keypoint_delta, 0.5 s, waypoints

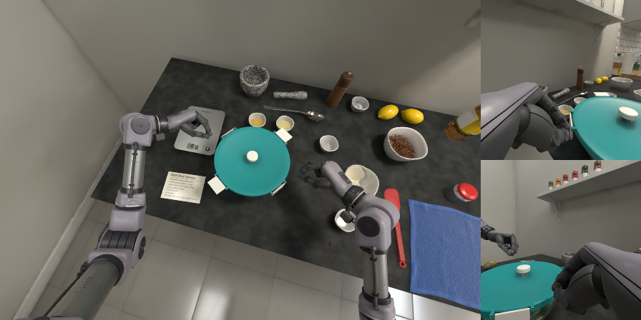R 192 607 221, -68 69 25, -10 -42 90, 0, tips 14 43 122, 21 50 124, 5 48 124, -12 42 59, -27 39 54. L -112 609 369, 63 76 -17, -52 25 -81, 0, tips 15 -41 124, 21 -51 125, 5 -49 125, -12 -41 60, -27 -38 55. Base. Head 7 66. Camera 758, 0 91 41, 100 0 0

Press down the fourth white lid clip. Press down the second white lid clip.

R502476659509510426500518427t500498500i500501500m500501500r500499500l500501500 L485492345526487565517480567t501497499i500502499m500501500r500500500l500500500
